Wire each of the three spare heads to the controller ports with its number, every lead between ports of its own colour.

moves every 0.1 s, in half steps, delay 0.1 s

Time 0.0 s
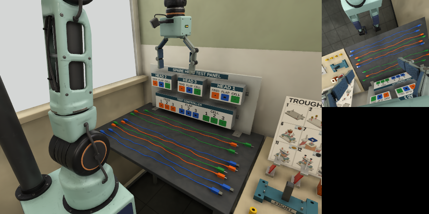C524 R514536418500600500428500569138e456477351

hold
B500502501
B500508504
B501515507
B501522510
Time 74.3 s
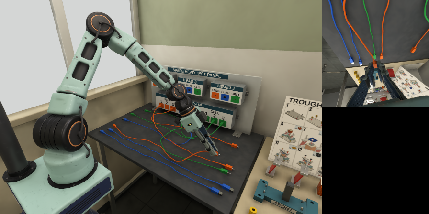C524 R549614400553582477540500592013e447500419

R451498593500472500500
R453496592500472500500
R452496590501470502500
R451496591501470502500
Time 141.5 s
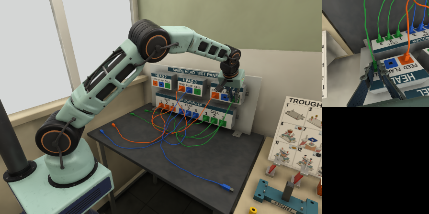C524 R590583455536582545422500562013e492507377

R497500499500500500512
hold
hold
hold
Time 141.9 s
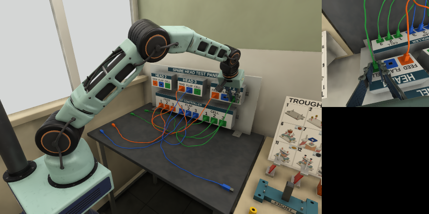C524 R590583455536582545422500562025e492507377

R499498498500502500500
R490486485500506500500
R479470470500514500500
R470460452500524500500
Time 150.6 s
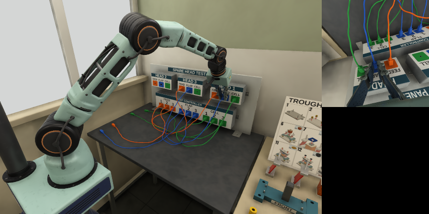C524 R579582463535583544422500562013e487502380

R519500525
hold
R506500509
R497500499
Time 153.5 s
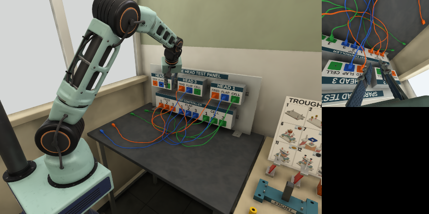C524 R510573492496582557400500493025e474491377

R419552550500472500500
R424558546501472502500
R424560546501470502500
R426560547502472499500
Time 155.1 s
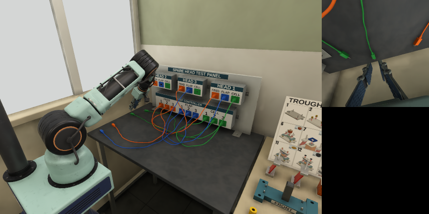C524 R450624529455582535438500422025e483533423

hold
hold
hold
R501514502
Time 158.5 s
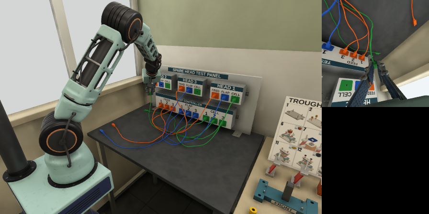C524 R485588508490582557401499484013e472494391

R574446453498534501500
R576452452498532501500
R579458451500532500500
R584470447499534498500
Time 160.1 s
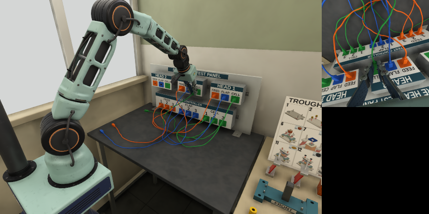C524 R545582485536582545422500563013e467491391

hold
R504498505
R508498510
R509500511
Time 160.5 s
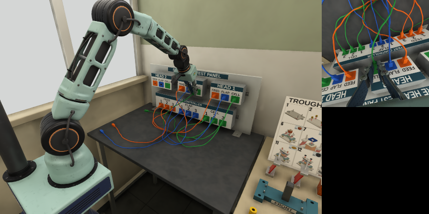C524 R545582486536581545422500563013e467492391

R510500513
R513500516500502500500
R515500522
R517500521
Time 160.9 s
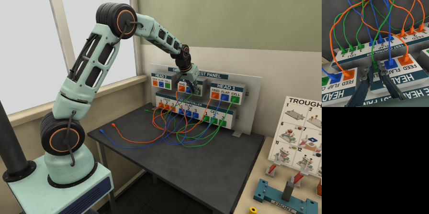C524 R547582488536582544423500563013e469494394

R519500525
R519502525
hold
R508500510
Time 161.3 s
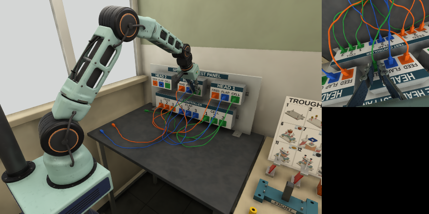C524 R548582489535583543422500563013e471496396

R500500500
R497500499
R497500499
hold
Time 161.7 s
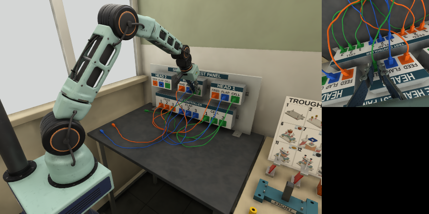C524 R548582489537582545423500563013e469494395

hold
hold
R499500498500500500512
hold
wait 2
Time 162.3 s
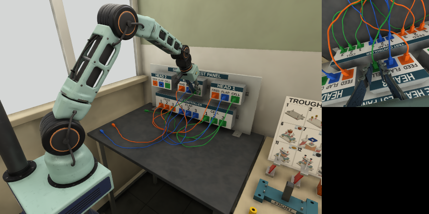C524 R548582489537582545423500563025e469494395

R497496499500498500500
R482482488500492500500
R462466476500486500500
R438452475500476500500
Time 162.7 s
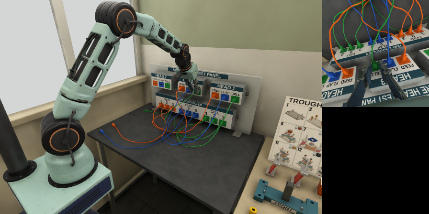C524 R545580487535582546420500560025e468493393

R418450488498466501503
R408466513498462501500e487484462
R404486539499462503500e500496483
R407500553501464502500e507504501
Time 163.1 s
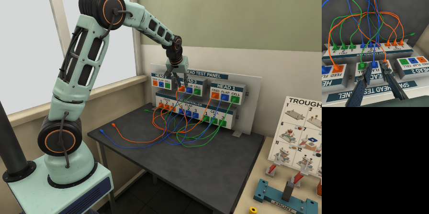C524 R527571487523582553408500539028e463487382

R407510559500462500500
R411524558500462500500
R416538558501462502500
R421550556501462502500
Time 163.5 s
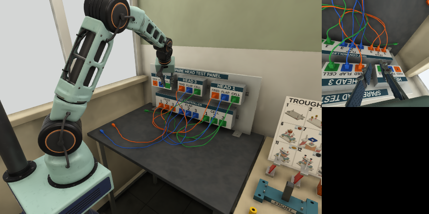C524 R507575500507582557401500511028e466489384

R427556555501462502503
R433560559500464500500
R439560562500464500500
R441562567501462502500
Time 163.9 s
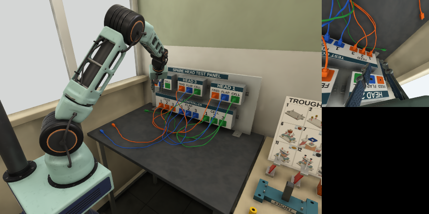C524 R492587513490582556402500483031e474497393

R450564570503464501500
R455570570502464499500
R460574566500464500500
R465578562500464500500
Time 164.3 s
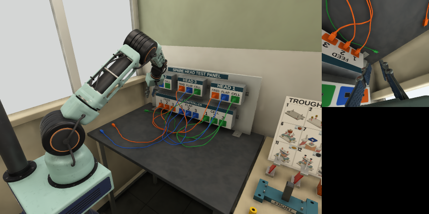C524 R480602528474582551410499455031e482514409

R469580558502466499500
R475574545503470501500
R482566531503476501503
R492548518502484499500
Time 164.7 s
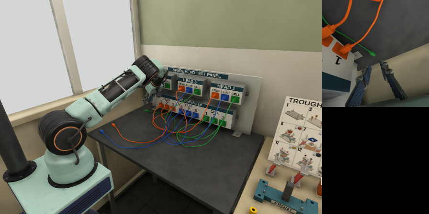C524 R474620539462582542425499434031e483538425

R496532510502492499500
R498516505
hold
hold
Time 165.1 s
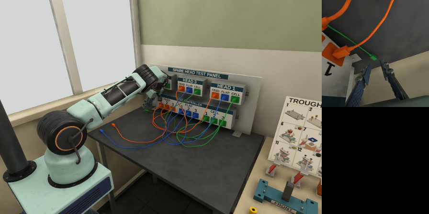C524 R473626541459582541429499430034e481547430

hold
hold
R501516502
R501534504499498498500
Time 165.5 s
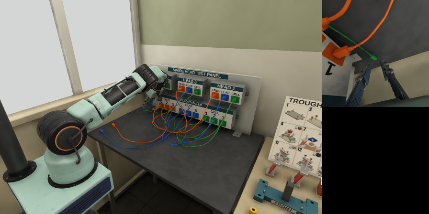C524 R473626541460582541428500430034e482547430

R500540506
R500536504
R501526502
R501518502
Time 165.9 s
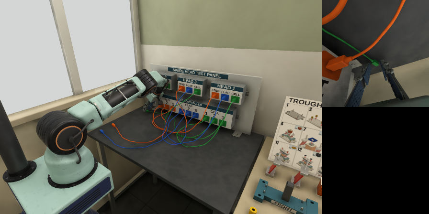C524 R473634542460582540429500429034e481552432

R501510502
hold
hold
R500506500500500500490
R500506500500500500490
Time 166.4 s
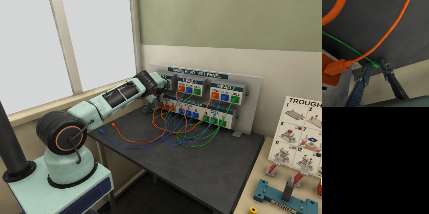C524 R473635542460582541429500430034e480554432

R500506500500500500490
R500506500500500500475
hold
hold
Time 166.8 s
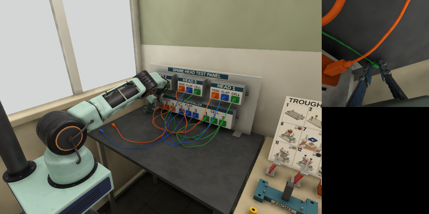C524 R473635542460582541429500430020e481554432

hold
hold
hold
hold
R500484500500506500500
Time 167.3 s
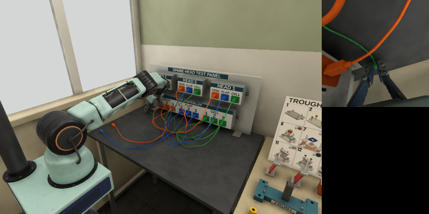C524 R473635542460582541429500430013e481554432

R499460498500514500500
R501436497500524500500
R500430496500532500500
R500430489498536501500
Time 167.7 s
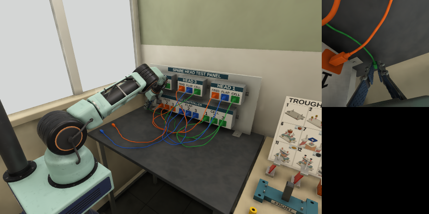C524 R474628542464582545422500438013e482544428

R501432480498536501500
R504434473498536501500
R505440465497536499500
R507442458499538498500
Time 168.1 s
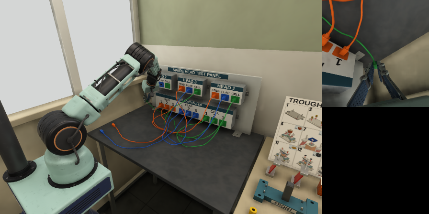C524 R474613538478582553408500462013e478523421

R508444456500536500500
R512444456498536501500
R515446457498536501500
R518446458498536501500
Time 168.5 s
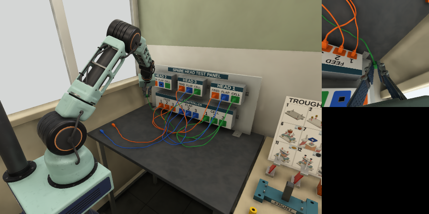C524 R476600529494582557401500489013e467504411

R523446461497536499500
R526446464497538499500
R531446464499538498500
R537450468500536500500
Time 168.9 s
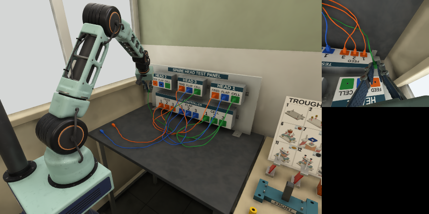C524 R481588520510582556402500518013e453492404

R545456473500536500500
R557476486497538499500
R563496501499538498500
R555512514500532500500
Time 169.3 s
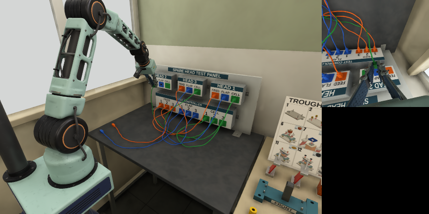C524 R491578514525582551410500544013e444488402

R542518520500524500500
R529516518499516498500
R521514515499510498500
hold
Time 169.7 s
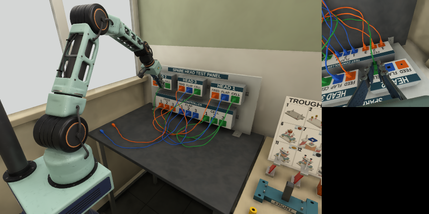C524 R501581518535582545421501561013e444493410

R503502503502502499500
hold
hold
R504500500
